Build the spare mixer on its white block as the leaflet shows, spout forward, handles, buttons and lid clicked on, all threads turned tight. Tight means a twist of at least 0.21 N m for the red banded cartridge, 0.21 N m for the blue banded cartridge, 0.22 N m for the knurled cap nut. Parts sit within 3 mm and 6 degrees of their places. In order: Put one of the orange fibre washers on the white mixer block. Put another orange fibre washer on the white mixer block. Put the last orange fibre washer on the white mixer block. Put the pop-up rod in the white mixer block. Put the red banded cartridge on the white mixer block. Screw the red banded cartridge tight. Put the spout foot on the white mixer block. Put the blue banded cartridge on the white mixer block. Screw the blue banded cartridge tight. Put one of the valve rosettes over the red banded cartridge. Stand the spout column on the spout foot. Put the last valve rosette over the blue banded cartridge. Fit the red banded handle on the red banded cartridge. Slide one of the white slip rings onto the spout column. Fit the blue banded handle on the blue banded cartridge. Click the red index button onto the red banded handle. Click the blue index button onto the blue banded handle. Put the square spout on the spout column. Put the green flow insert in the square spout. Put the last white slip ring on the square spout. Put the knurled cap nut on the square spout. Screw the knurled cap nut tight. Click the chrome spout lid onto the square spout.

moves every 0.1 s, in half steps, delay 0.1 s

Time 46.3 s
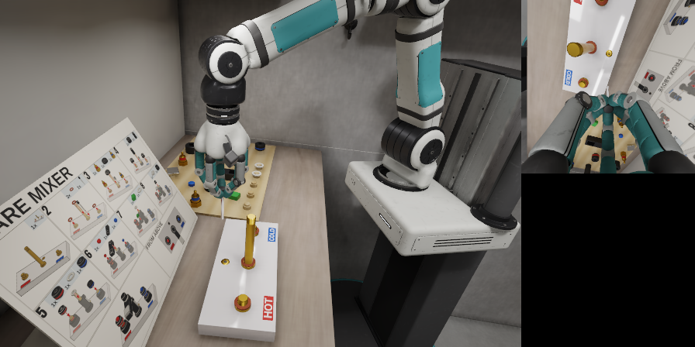C528 R485582380500600501424500565011t500488646i512497646m508511646r491512646l487496646e573486418

R513510443
R508530473
R503544495
R501544503
R501534503i486504492r510488491
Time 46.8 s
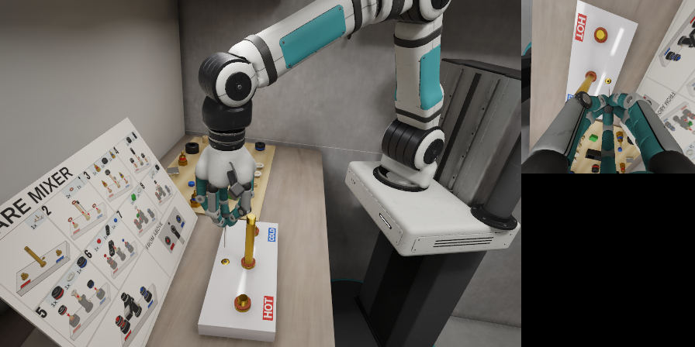C528 R488588366500600501424500565011t500488646i512497646m508511646r491512646l487496646e570488413

R501520503
R503510504
hold
hold
R502498501
